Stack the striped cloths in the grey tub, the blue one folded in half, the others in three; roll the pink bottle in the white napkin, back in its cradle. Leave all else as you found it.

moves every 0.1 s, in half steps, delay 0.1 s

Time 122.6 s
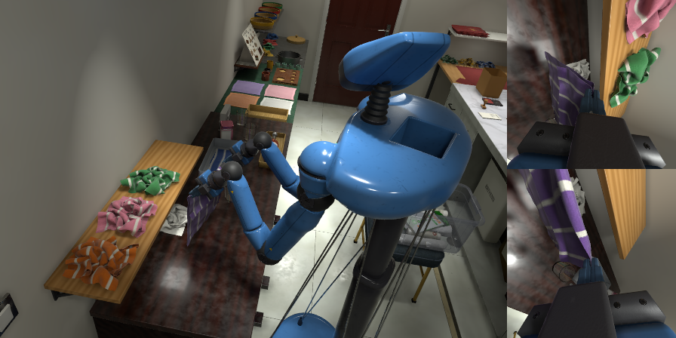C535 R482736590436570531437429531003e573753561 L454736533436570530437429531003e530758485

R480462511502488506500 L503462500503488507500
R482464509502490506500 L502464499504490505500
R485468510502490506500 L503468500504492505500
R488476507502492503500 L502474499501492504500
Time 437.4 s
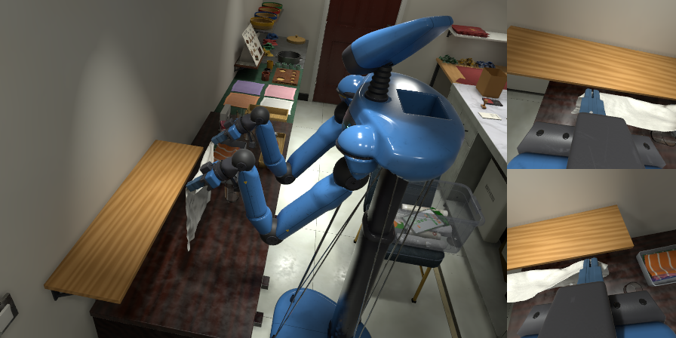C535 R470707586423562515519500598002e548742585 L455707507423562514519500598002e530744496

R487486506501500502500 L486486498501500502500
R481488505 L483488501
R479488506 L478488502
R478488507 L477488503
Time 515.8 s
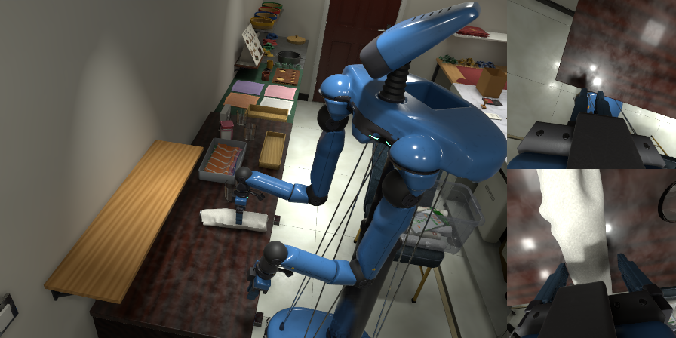C535 R504802576501600501514499599094e581751561 L514781454473596505501495600017e604751458

R500524500
R500520500
R500514500
R500508500
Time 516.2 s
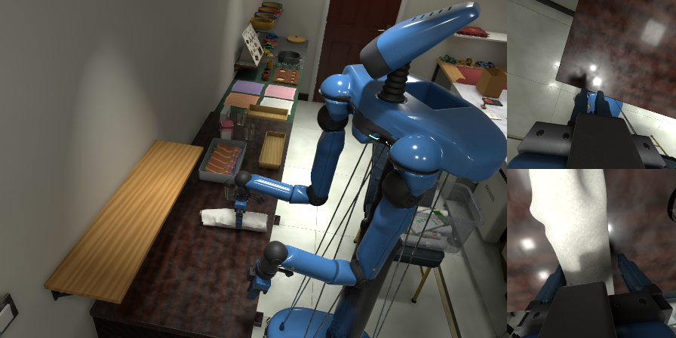C535 R504807576501600501514499599094e582751561 L514781454473596505501495600017e605751458

hold
hold
R500496497500500500460
R500494497500500500460
R500496497500500500460
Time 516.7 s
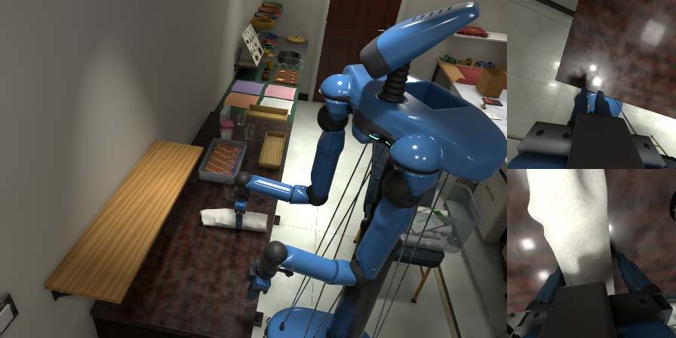C535 R504807576501600501514499599094e582751561 L514781454473596505501495600017e605751458

hold
hold
R501500502500500500460
R501500502500500500490
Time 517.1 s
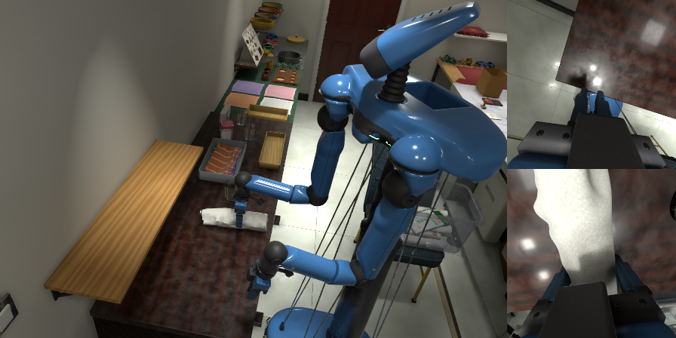C535 R504807576500600501514499599078e582751561 L514781454473596505501495600017e605751458

R500500500500500500490
R500500500500500500490
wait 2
R501492502
R501484502
R498476501
R498468501
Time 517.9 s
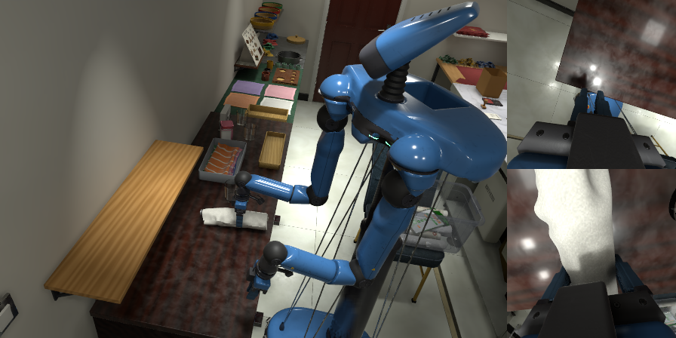C535 R504806576501600501514499599078e582751561 L513781454474596505501495600017e605751458

R500462500
R502454499
R502458499
R502466499
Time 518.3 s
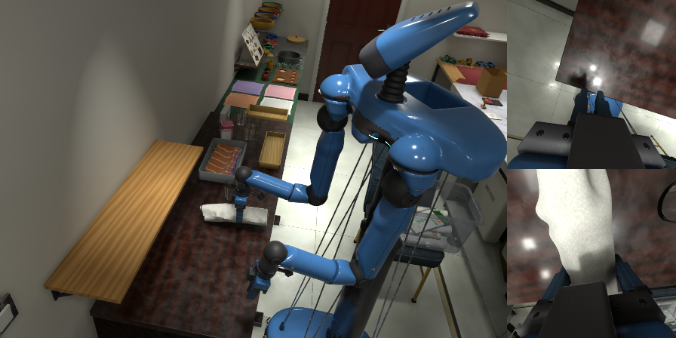C535 R503799576500600501514499599078e581751561 L513781454474596505501495600017e604751458

R500474500
R500478500
R502484499
hold
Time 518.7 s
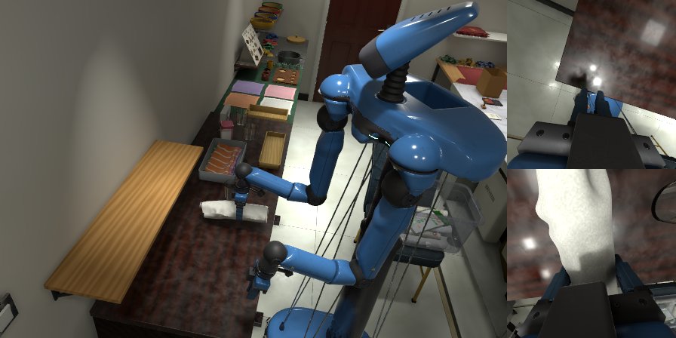C535 R503796576501600501514499599078e581751561 L513781454474596505501495600017e604751458

hold
hold
R498480501501504504500
R495466504502508509500
R494456505502510509500
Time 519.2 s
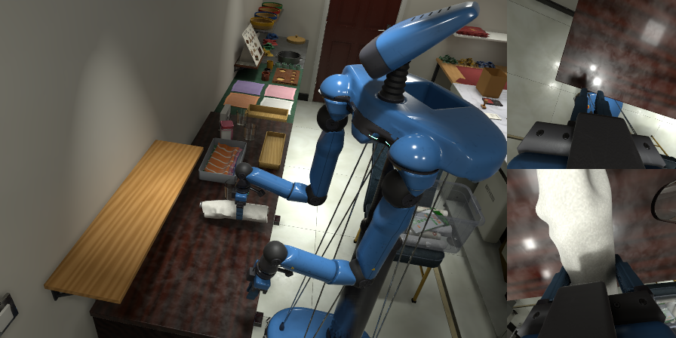C535 R503794576499600501516499599078e581751561 L513781454474596505501495600017e605751458

R495454504502512512500
R494456505502514512500
R492460506502516509500
R491466507502516506500
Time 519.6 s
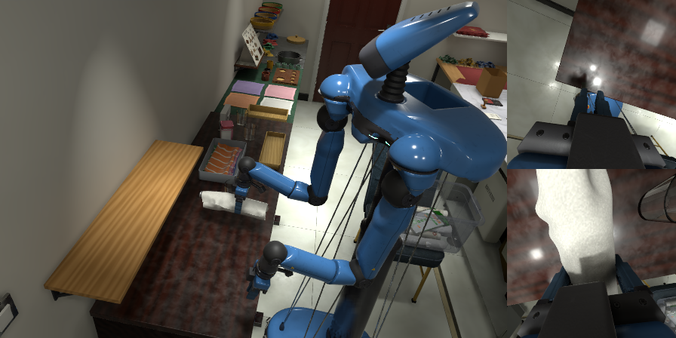C535 R502787577492600502524500597078e582751561 L513781454474596505501495600017e604751458

R491472507502516506500
R491474507502518506500
R491474507502520506500
R489474506501520504500
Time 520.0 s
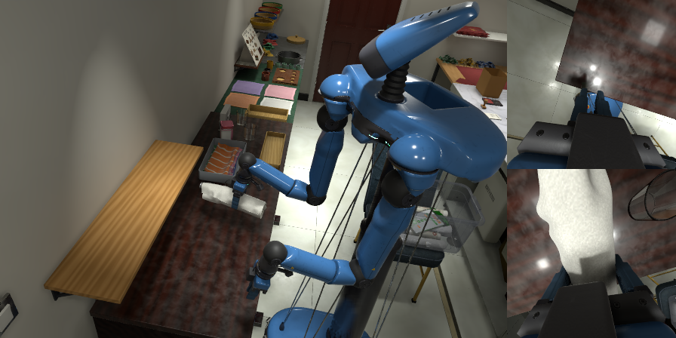C535 R499782579488599505537500593078e580751562 L513781454474596505501495600017e605751458

R489476506502518503500
R491478507502518503500
R492480506501516504500
R494482505501514504500
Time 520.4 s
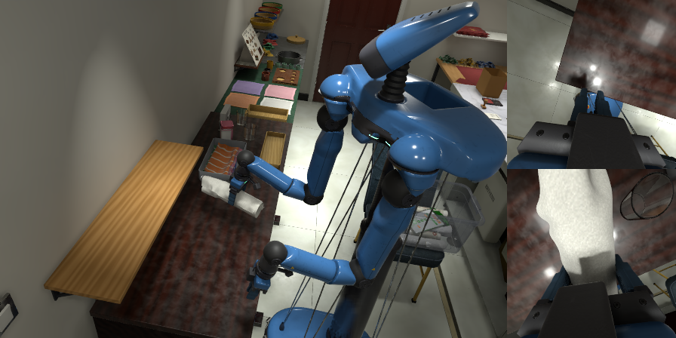C535 R496779581487599508550499587078e577751562 L513781454474596505501495600017e605751458

R495484504502510503500
hold
hold
hold
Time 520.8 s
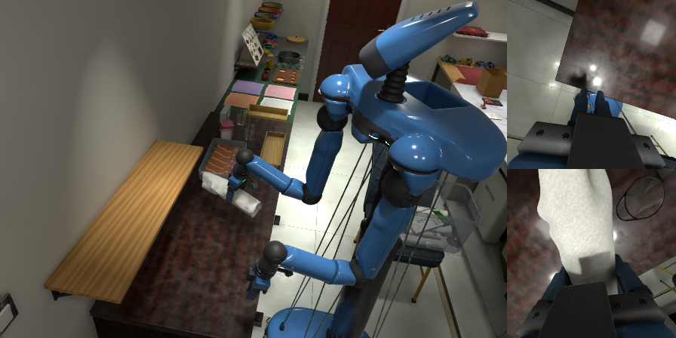C535 R495777582486598510556500583078e576751562 L513781454474596505501495600017e605751458

hold
R503490500
R504490499
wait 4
B500499499
B500498496
B499496493
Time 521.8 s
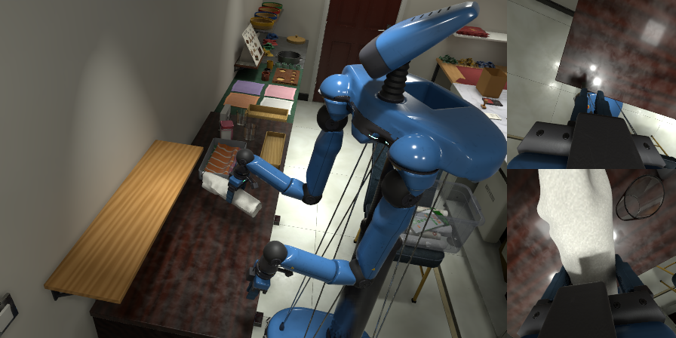C535 R495777582486598510556500583078e576751563 L513781454474596505501495600017e604751458

B499495491
B499493489
B499492487
B498491486
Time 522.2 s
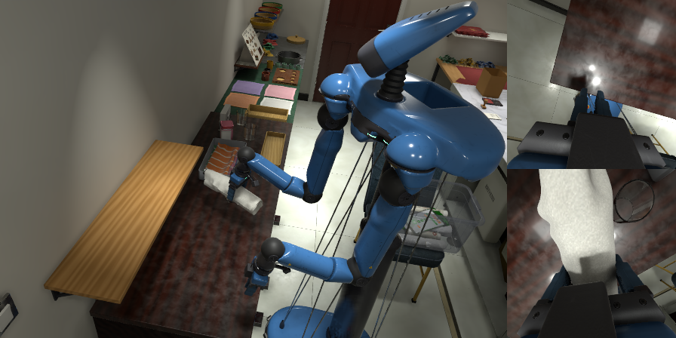C535 R496777587486598511558500581078e577751566 L511781459474596506504495600017e603751460

B498491485
B498490484
B498490483
B498491484
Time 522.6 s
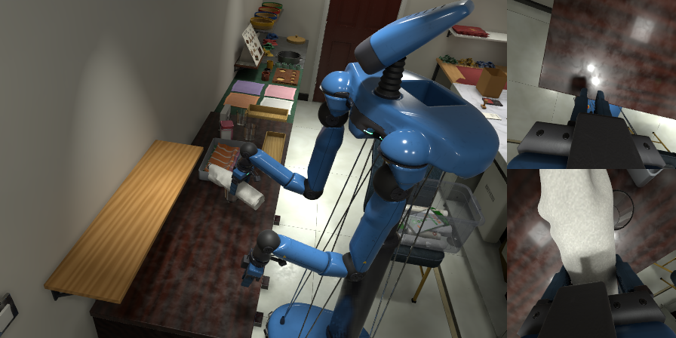C535 R499777597486598511562500579078e579751572 L508781469474596507508495600017e600751465

B499491485
B499492486
B499493488
B499494490
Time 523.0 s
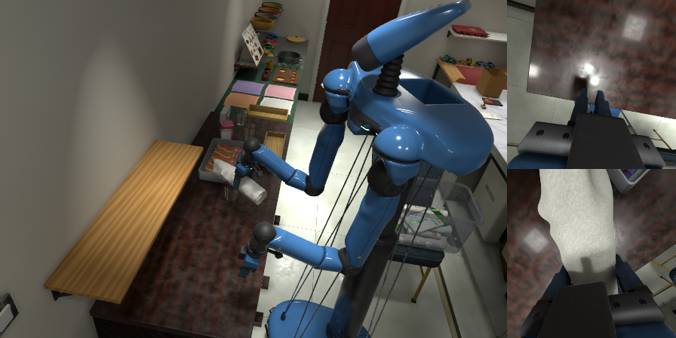C535 R503777607487598512566500575078e581751578 L506781478474596508513495599017e597751470

B499495492
B499497494
hold
B500499499
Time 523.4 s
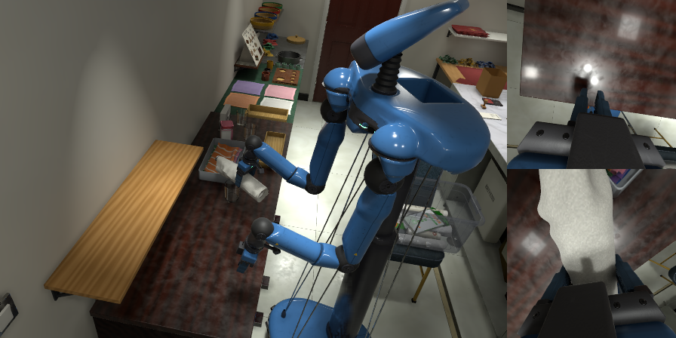C535 R505777612487598512568500574078e582751581 L505781483475596509516495599017e595751473

B500498497
B499496494
B499495492
B499494490
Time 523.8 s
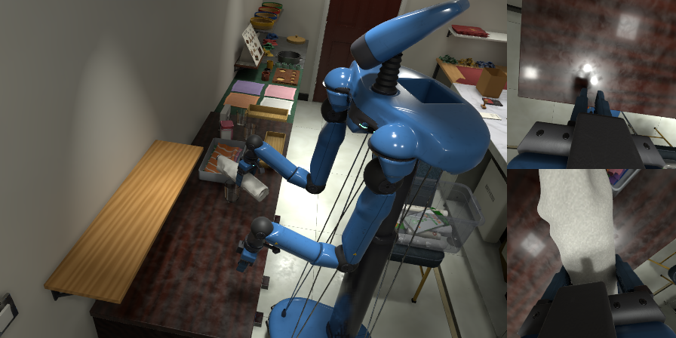C535 R506777614488598512568499573078e583751583 L504781485475596509517495598017e594751475

B499492488
B498491486
B498491485
B498491484
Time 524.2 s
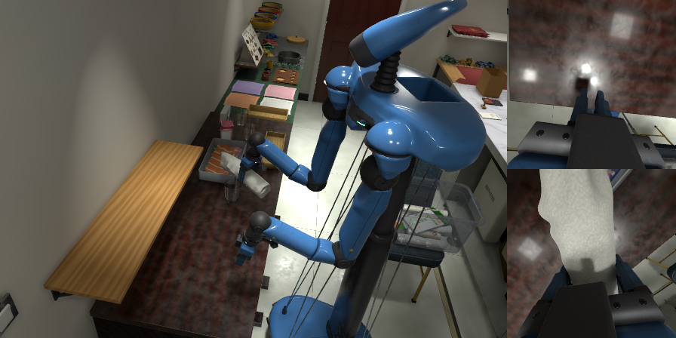C535 R510777622488598513571500570078e586751588 L503781493475596510521495598017e592751479

B499490483
B499490484
B498491485
B498492486
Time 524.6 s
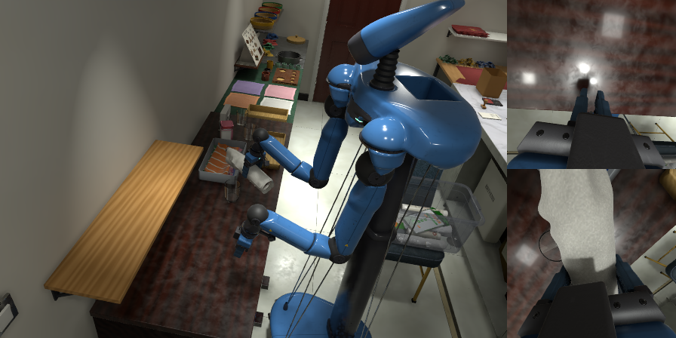C535 R515777632489598513575500567078e589751593 L501781503476596511526495597017e590751485

B499493487
B499493489
B499495491
B499496494
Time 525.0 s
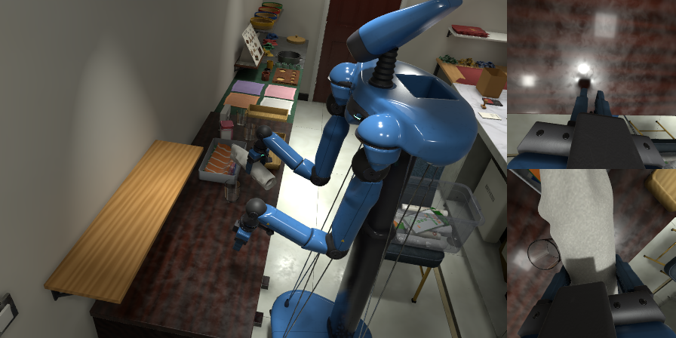C535 R518777638489598514577500564078e590751597 L500781510476596512529495596017e589751488

B500498496
hold
B500499498
B499497496
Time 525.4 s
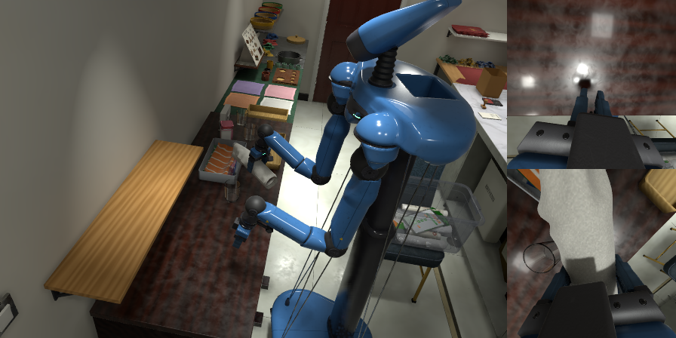C535 R520777641489598514578500563078e591751598 L500781513476596512530495595017e588751490

B499495493
B499494490
B499493488
B498492486
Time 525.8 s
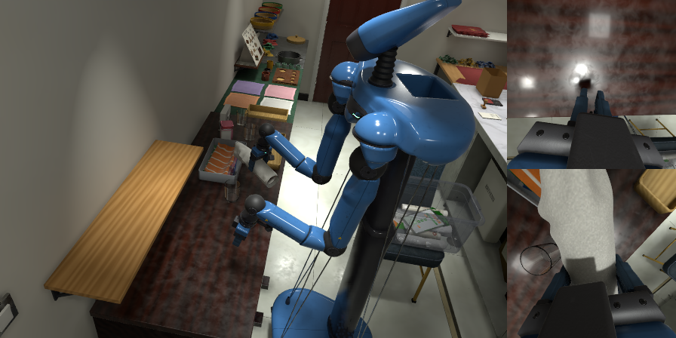C535 R522777644490598514579500561078e593751600 L500781517476596513532495595017e587751492

B498491485
B498490484
B499490484
B499491484
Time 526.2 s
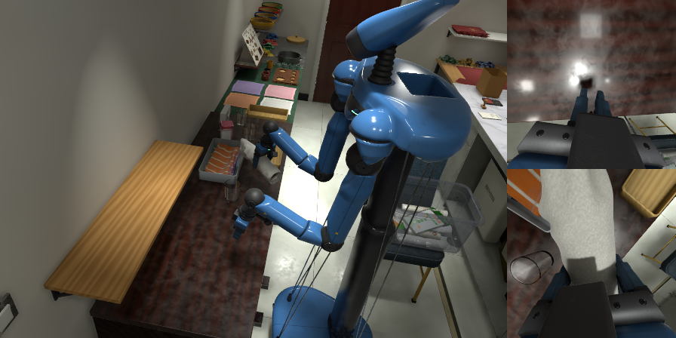C535 R528777653490598515582500557078e597751607 L500781528477596514537495593017e586751499

B498491484
B498491485
B499492487
B499493489
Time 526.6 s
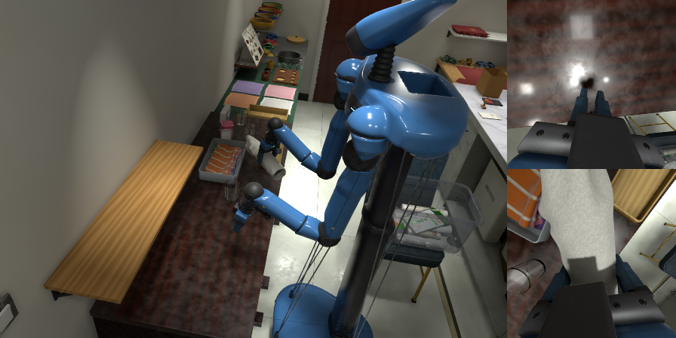C535 R534777661491598515584500554078e600751610 L500781536478596515541495591017e585751503

B499495491
B499496493
B500498496
B500499498
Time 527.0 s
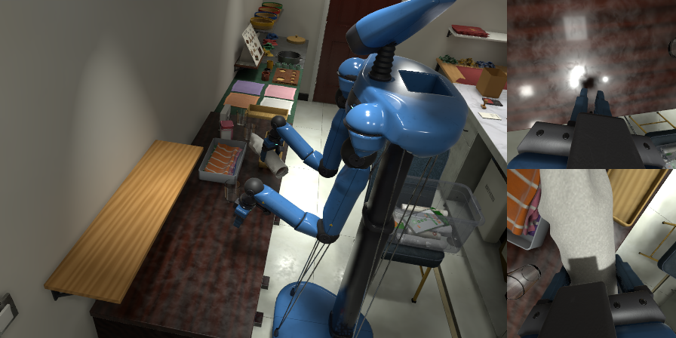C535 R538777666491598515586500551078e603751613 L500781542478596516544495590017e584751506

B500498496
B499495492
B498493489
B498492488
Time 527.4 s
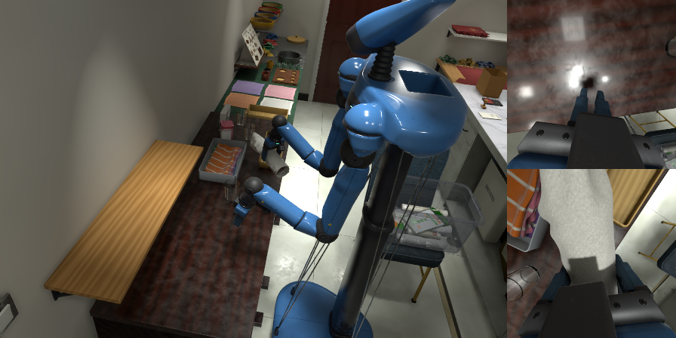C535 R540777668492598516587499549078e605751616 L500781545479596517545495589017e583751509

B499493489
B500496493
hold
hold
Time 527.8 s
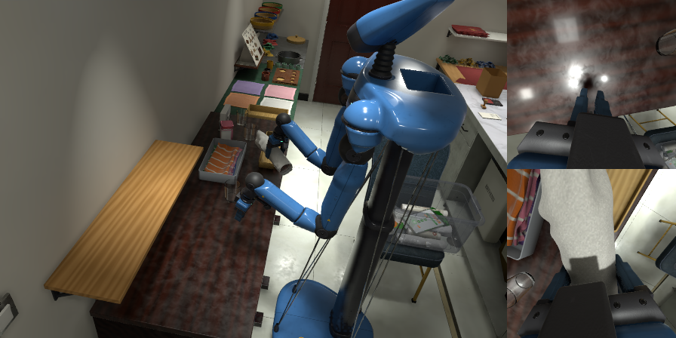C535 R545778674492598515588500547078e607751618 L501781552479596517548495588017e583751512

hold
hold
hold
hold
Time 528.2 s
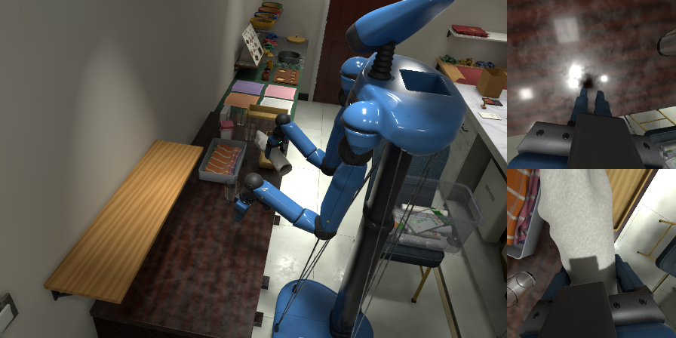C535 R544777672492598516588499547078e606751618 L500781551479596517548495588017e583751512

hold
hold
hold
hold
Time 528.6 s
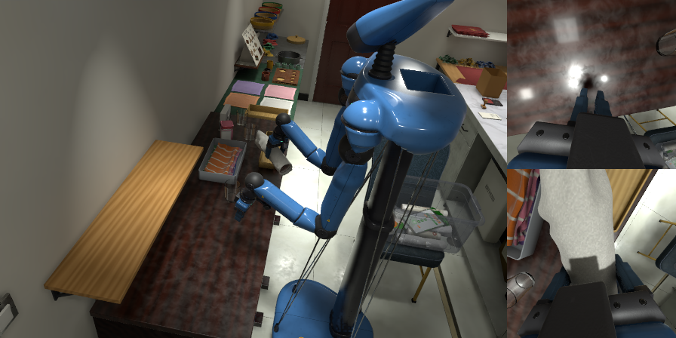C535 R544777673492598516588500547078e606751618 L501781552479596517548495588017e583751512

hold
hold
R504492517500508500500
R502492537497514500500
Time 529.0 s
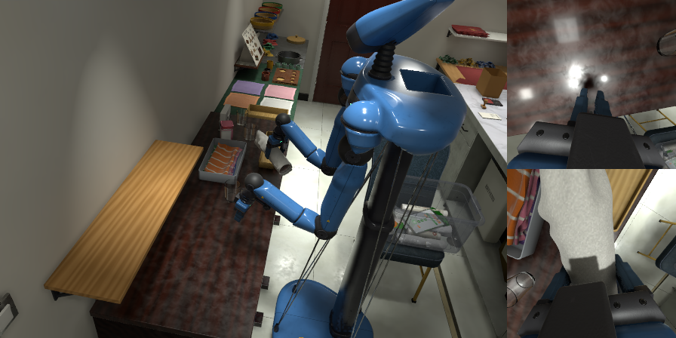C535 R544777673492598516588500547078e606751618 L501781551479596517548495588017e583751512

R502494550497520500500
R501494558497524500500
R500494564497526500500
R501494566497526500500
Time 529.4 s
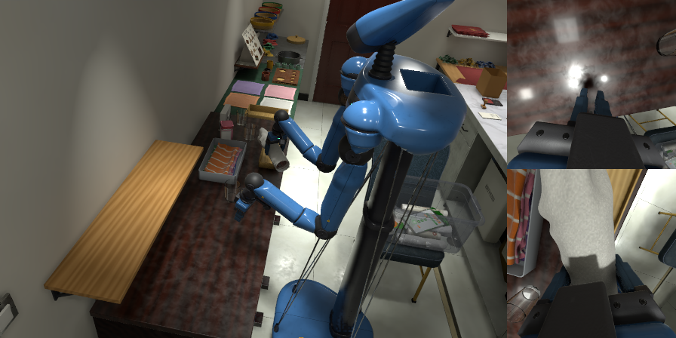C535 R544778683495599514594500534078e601750624 L501781551479596517548495588017e583751512

R501494566497526500500
R503494564498524501500
R503494559500522500500
R504496553499520498500
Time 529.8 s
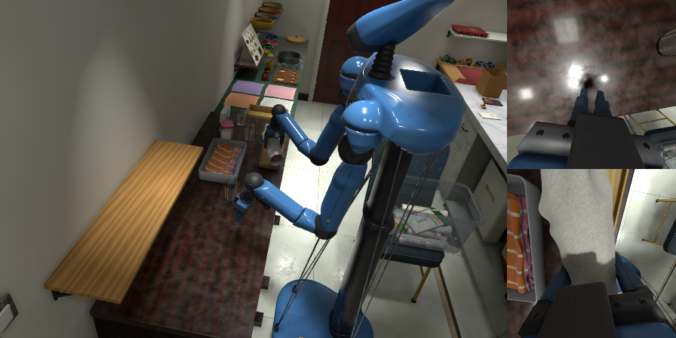C535 R544779699498599512599500515078e594748634 L501781551479596517548495588017e583751512

R503496546497516500500
R502498542496514501500
R503502539496512501500
R504504537496512501500
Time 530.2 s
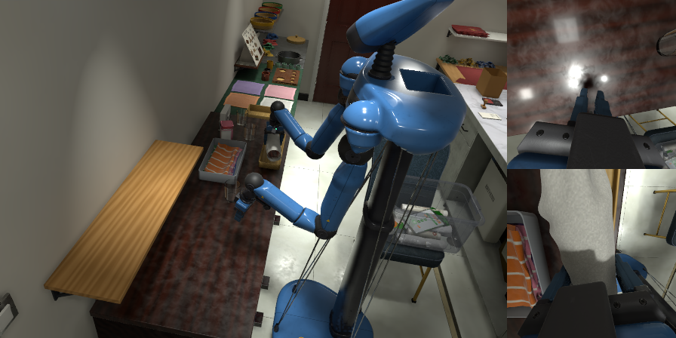C535 R544781711500600508600500501078e589744644 L501781551479596517548495588017e583751512

R504506537496512501500
R504508537496512501500
R505508535497510500500
R504508530497510500500
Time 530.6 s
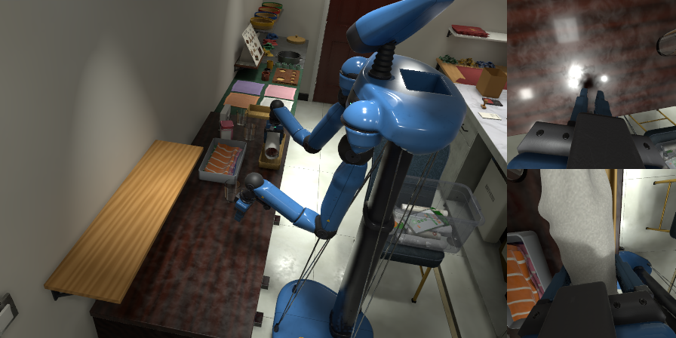C535 R545785719500600504600500493078e588741650 L501781551479596517548495588017e583751512

R503506526496508501500
R503504523496506501500
R503500520498506501500
R503498513500506500500
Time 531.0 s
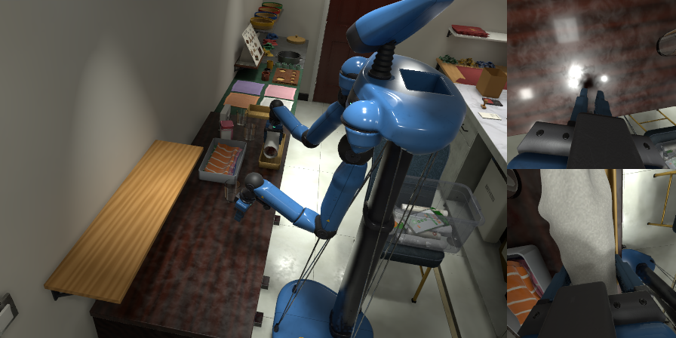C535 R545789726500600501599500486078e586737656 L501781551479596517548495588017e583751512

R502494506
hold
hold
hold
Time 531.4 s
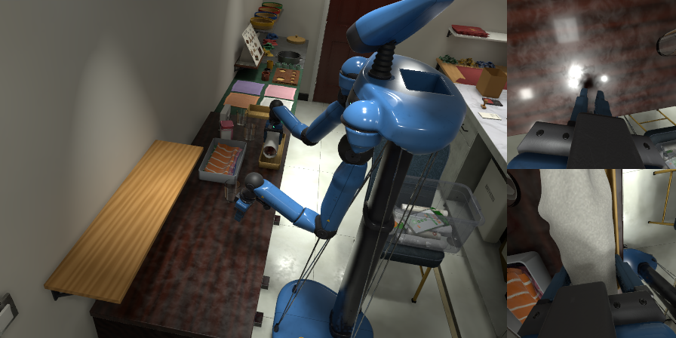C535 R545790728500600500599500484078e585736658 L501781552479596517548495588017e583751512

hold
R503500498
R503512498
R506520498
R506522498
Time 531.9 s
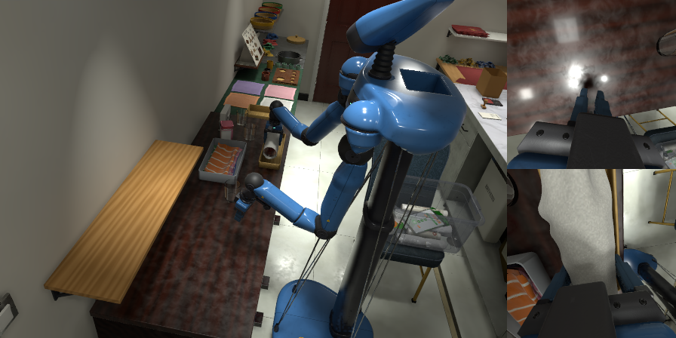C535 R546792728500600500599500484078e586736658 L501781551479596517548495588017e583751512

R506524498
R504524499
R504518499500500503500
R503510498
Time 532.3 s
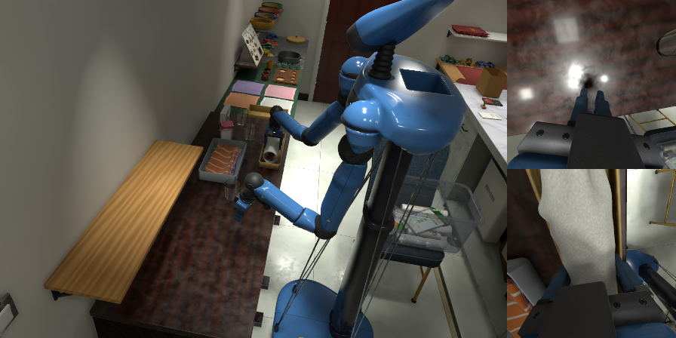C535 R547800728500600500599500484078e586736658 L501781551479596517548495588017e583751512

hold
R500492497
hold
hold
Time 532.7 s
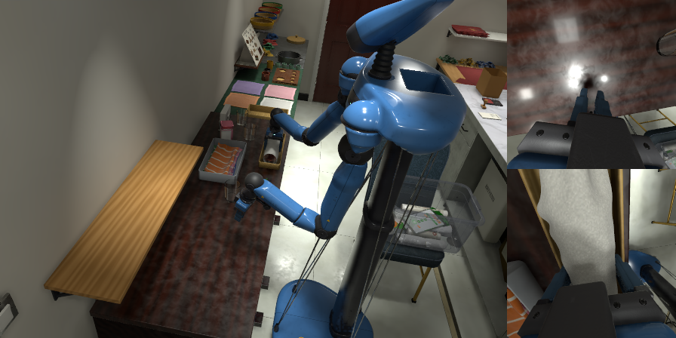C535 R547803728499600500599501484078e586736658 L501781551479596517548495588017e583751512

hold
R502492499
R502496499
R502498499
R500498497
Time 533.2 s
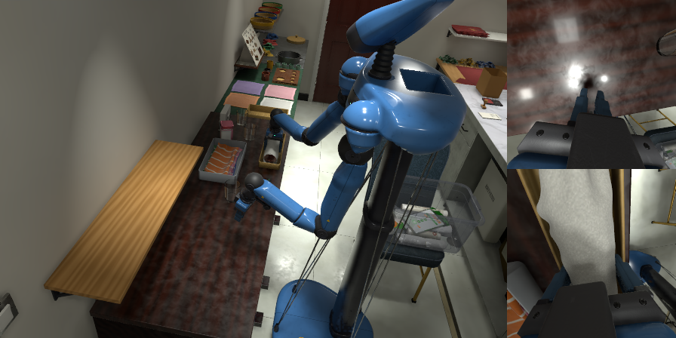C535 R547804728499600500599501484078e586736658 L501781551479596517548495588017e583751512

R500498497
R500500497
R502500499
R502502499
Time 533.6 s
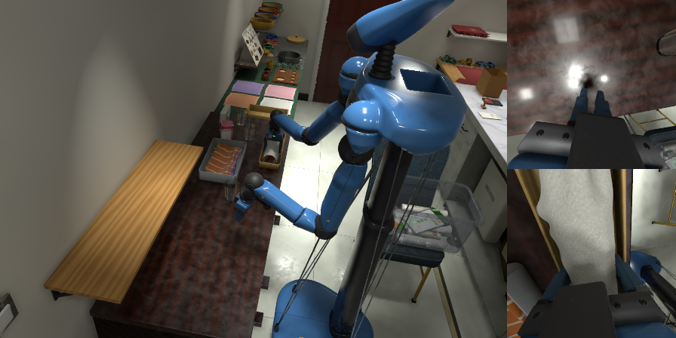C535 R547805728499600500599501484078e586736658 L501781551479596517548495588017e583751512

hold
R502492499
hold
hold
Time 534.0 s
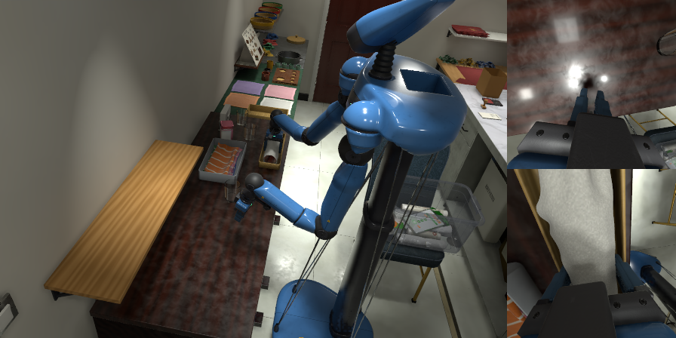C535 R547805728499600500599501484078e586736658 L501781551479596517548495588017e583751512

hold
hold
hold
hold
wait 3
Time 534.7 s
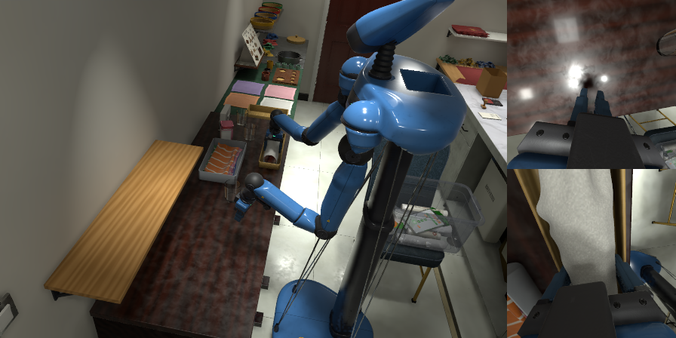C535 R547805728499600500599501484078e586736658 L501781551479596517548495588017e583751512

hold
R502494499
R502496499
hold
hold
R502492499
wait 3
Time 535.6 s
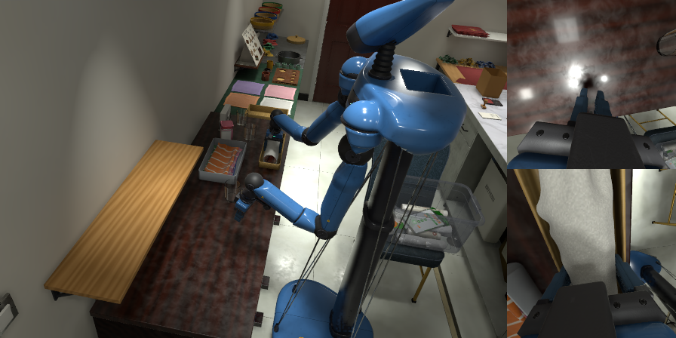C535 R547805728499600500599501484078e586736658 L501781551479596517548495588017e583751512

R502490499
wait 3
R500490497500500500508
hold
R500498497500500500510
R502498499500500500503
R500498497500500500505
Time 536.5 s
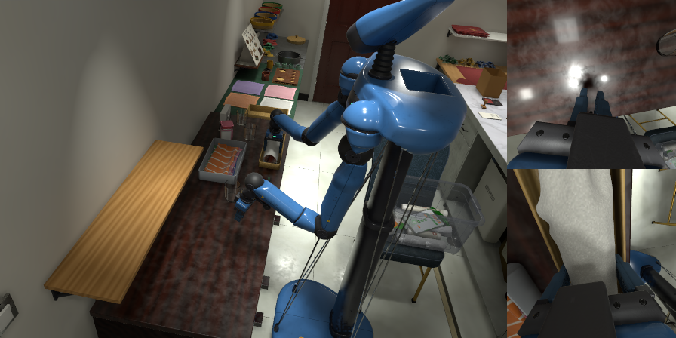C535 R547805728499600500599501484086e586736658 L501781551479596517548495588017e583751512

hold
R502502499500500500503
hold
R503500500500500500503
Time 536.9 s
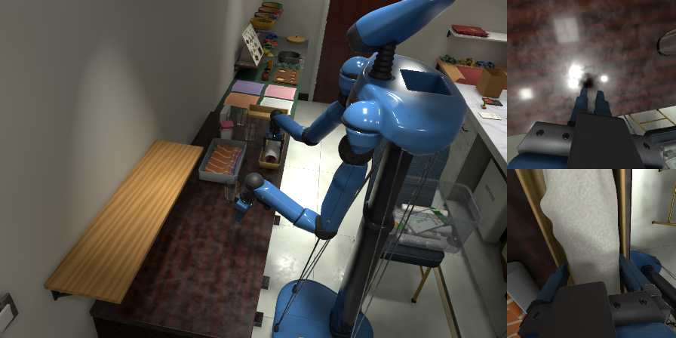C535 R547805728499600500599501484091e586736658 L501781551479596517548495588017e583751512

R502500499
hold
hold
hold
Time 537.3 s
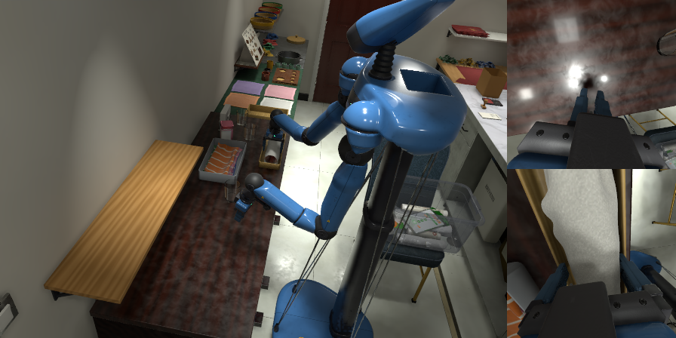C535 R547805728499600500599501484093e586736658 L501781551479596517548495588017e583751512

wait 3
R504502499500500500460
R504500499499500498490
R507498499499500498490
R507494499500500500490
R504488499
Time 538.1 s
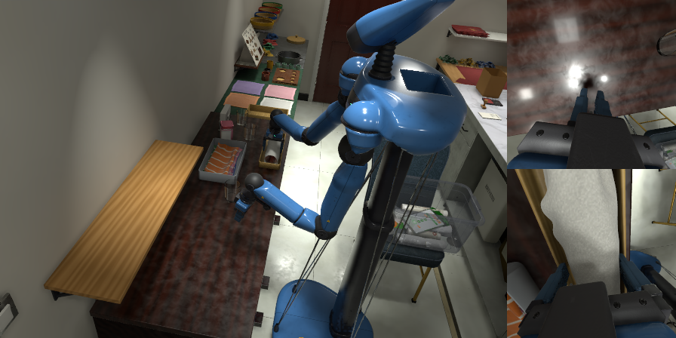C535 R548805728499600500599500484083e587736658 L501781551479596517548495588017e583751512

R504486499500500500512
R504486499
R502482499
R500470500
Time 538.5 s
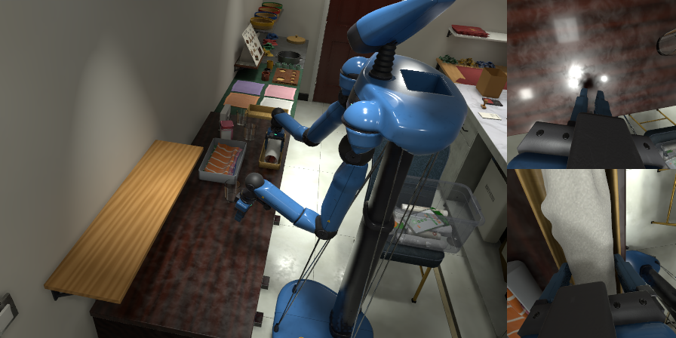C535 R549802728499600500599501484083e587737658 L501781551479596517548495588017e583751512

R500458500
R502446499
R502438499
R500442500
